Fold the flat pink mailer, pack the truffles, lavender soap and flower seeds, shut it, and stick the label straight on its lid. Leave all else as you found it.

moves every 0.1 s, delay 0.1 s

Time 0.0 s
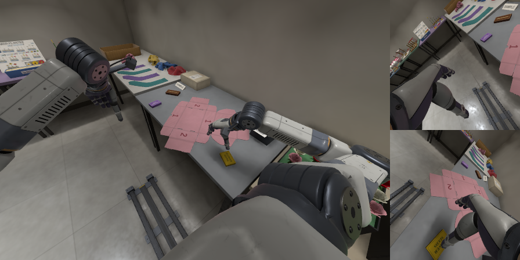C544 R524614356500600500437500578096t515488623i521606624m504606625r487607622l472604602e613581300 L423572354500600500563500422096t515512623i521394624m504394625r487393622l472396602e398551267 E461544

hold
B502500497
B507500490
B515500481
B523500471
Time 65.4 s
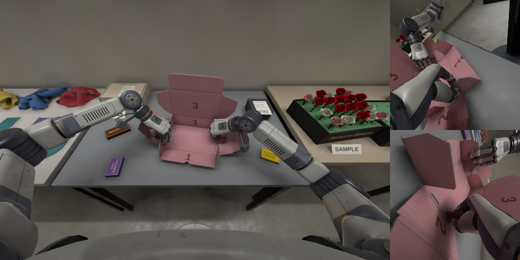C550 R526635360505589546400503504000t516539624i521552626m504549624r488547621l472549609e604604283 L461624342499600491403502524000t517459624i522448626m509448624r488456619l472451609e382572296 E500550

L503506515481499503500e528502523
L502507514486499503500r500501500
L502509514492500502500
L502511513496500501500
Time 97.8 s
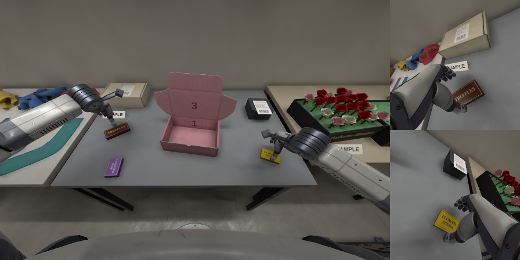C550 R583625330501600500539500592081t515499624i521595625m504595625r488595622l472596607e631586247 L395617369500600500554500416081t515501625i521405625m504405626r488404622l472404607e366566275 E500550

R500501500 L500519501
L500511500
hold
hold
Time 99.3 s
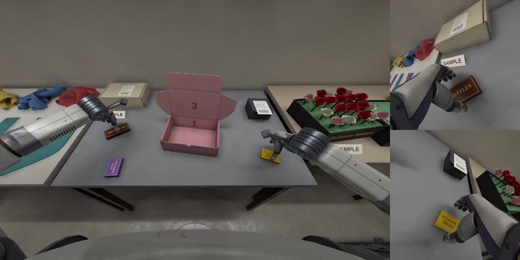C550 R583625330501600500539500592081t515499624i521595625m504595625r488595622l472596607e631586247 L395628369500600500555500416078t515500625i521407625m504407626r488407622l472406607e367569276 E500550

L500519500t500497500i500504500m500505500r500505500l500503501
L500513500t500497500i500505500m500505500r500505500l501506501
L501507500m500505500r500505500l500505501
Lt500497500i500505500m500505500r500505500l500502500
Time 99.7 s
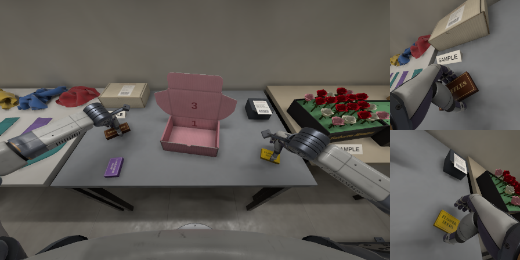C550 R583625330501600500539500592081t515499624i521595625m504595625r488595622l472596607e631586247 L395635369501600501555500416068t515496625i521413625m504413626r488413621l473414610e368572275 E500550

Li500505500m500505500r500505500l499499499
Lt500497500i500505500m500505500r500505500l499497498
Lt500497500i500505500m500505500r500505500l499497498
Lt500497500i500505500m500506500r500505500l499496498
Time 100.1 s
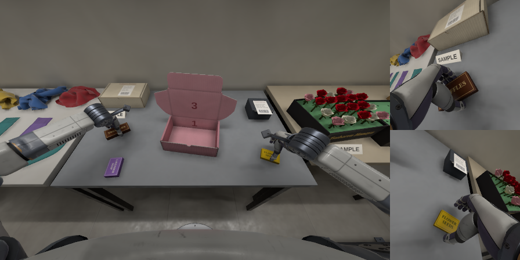C550 R583625330501600500539500592081t515499624i521595625m504595625r488595622l472596607e631586247 L395635369501600501555500416060t515493625i521418625m504419626r488419622l474418611e368572276 E500550

Lt500496500i500505500m500506500r500505500l499492498
Lt499501500i500505500m500501500r500505500
Lt499500500i500501500m500501500r500505500l499493498
L500499500t500493500i500502500m500502499r499500500
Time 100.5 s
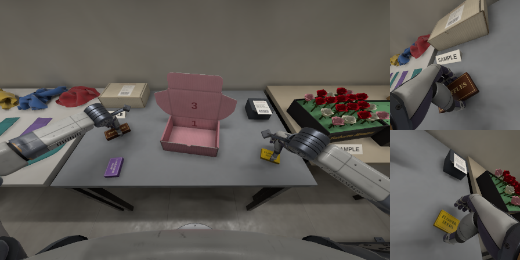C550 R583625330501600500539500592081t515499624i521595625m504595625r488595622l472596607e631586247 L395635369501600501555500416056t515494625i521423626m504423626r488424622l473411609e368572276 E500550

L500494500t500486499i500503499m500503499r500501500
L500486500t500485499i500506499m500504499r500502499
L500476500t500488499
L500469500t499487499i500509499m500506499
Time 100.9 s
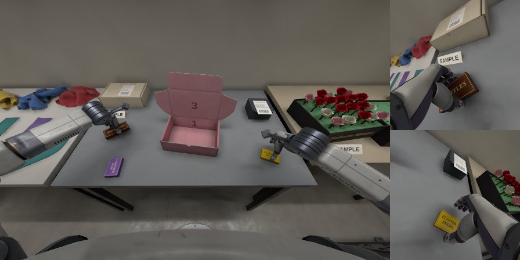C550 R583625330501600500539500592081t515499624i521595625m504595625r488595622l472596607e631586247 L395632369501600501555500416053t516491625i521423625m504423625r487424622l473410609e368571275 E500550

L504464499500501500500e497487500
L510463498500503500500i500508499e498486502
L519468497499505500500
L528474496499507500500
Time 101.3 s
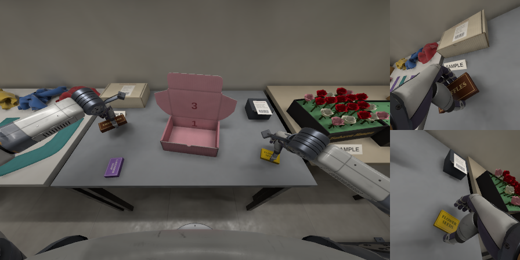C550 R583625330501600500539500592081t515499624i521595625m504595625r488595622l472596607e631586247 L398617368501600501553500415053t515492625i521424625m504424625r487424621l473410609e366567275 E500550

L538483495500509500500
L546489494500510500500
L550494493500511500500
L552496493500512500500e512504518
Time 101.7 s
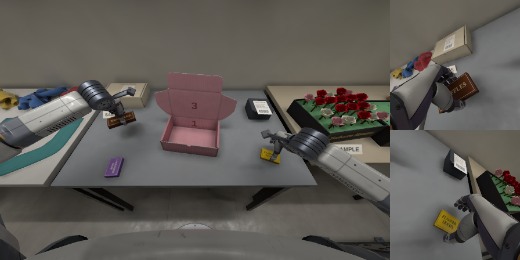C550 R583625330501600500539500592081t515499624i521595625m504595625r488595622l472596607e631586247 L415610366501600500541500409053t515492624i521424625m504424625r487424621l473410609e369566279 E500550

L552497492500511500500e513501520
L552498492500510500500
L551499493500510500500
L552500494500509500500
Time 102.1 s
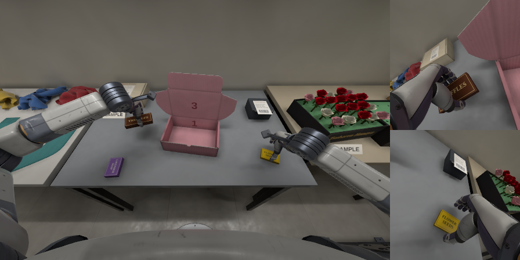C550 R583625330501600500539500592081t515499624i521595625m504595625r488595622l472596607e631586247 L437609363500600501526501403053t515492624i521424625m504424625r487424621l473410609e374568288 E500550

L552500493500509499500
R500500500 L551500493499509499500
L551501493500508500500e529504525
L551501493500508500500e530503524
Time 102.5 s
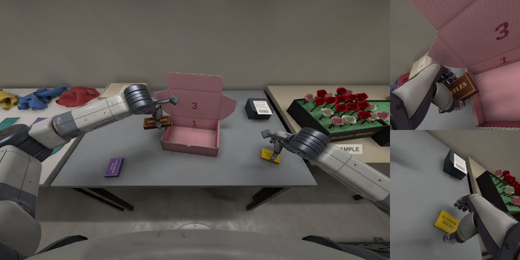C550 R583625330501600500539500592081t515499624i521595625m504595625r488595622l472596607e631586247 L457609360501600500514500401053t515492624i521424625m504424625r487424621l473410609e385571298 E500550

L552500493500509500500e533504523
L552501493500509500500e536504522
L552500493500508500500e537503521
L552500493500508500500e538503519
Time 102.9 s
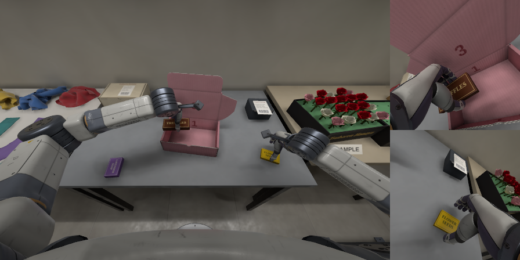C550 R583625330501600500539500592081t515499624i521595625m504595625r488595622l472596607e631586247 L482610356500600500500500400053t515492624i521424625m504424625r487424621l473410609e399573308 E500550

L547500494500508500500e536503515
L542501495500507500500e533501512
L536501495500506499500
L528500496500505499500
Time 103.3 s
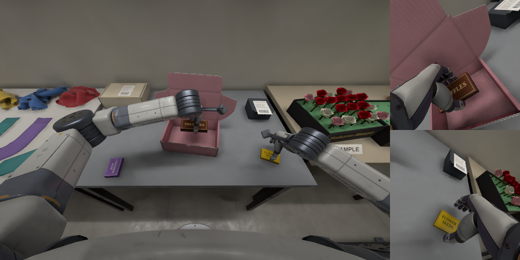C550 R583625330501600500539500592081t515499624i521595625m504595625r488595622l472596607e631586247 L502610354500600500489500401053t515492624i521424625m504424625r487424621l473410609e415574315 E500550

L515500498
hold
hold
hold
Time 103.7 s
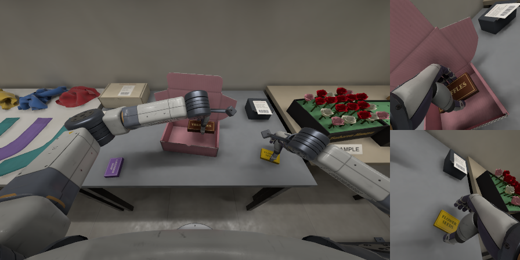C550 R583625330501600500539500592081t515499624i521595625m504595625r488595622l472596607e631586247 L507610353501600500485500401053t515492624i521424625m504424625r487424621l473410609e421574317 E500550

L500499500
hold
L500505500
L500516500
L500526500
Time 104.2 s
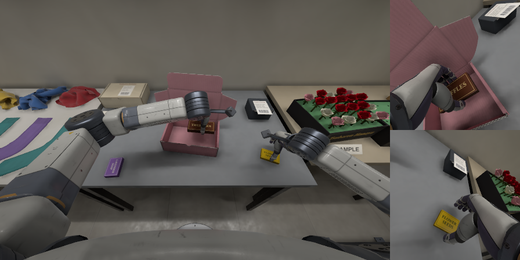C550 R583625330501600500539500592081t515499624i521595625m504595625r488595622l472596607e631586247 L507611353501600500485500401053t515492624i521424625m504424625r487424621l473410609e421575317 E500550

L500532500
L500534499e499513495
L500531499
L500526500
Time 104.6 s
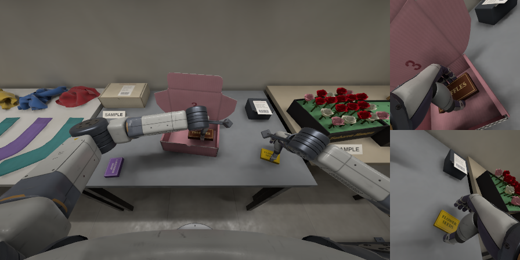C550 R583625330501600500539500592081t515499624i521595625m504595625r488595622l472596607e631586247 L507625353501600500485500401053t515492624i521424625m504424625r487424621l473410609e421581315 E500550

L501520500
L501514500
L500510500
L500507499
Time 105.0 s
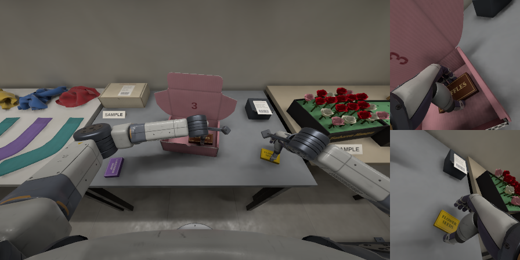C550 R583625330501600500539500592081t515499624i521595625m504595625r488595622l472596607e631586247 L508632353501600500485500401053t515492624i521424625m504424625r487424621l473410609e421585313 E500550

hold
L500500500
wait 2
Lt499493500i500504500m500502500r500501500
Lt501500500i500501500m500501500r500501500
Lt500502500i500498500m500498500r500498500l500498499
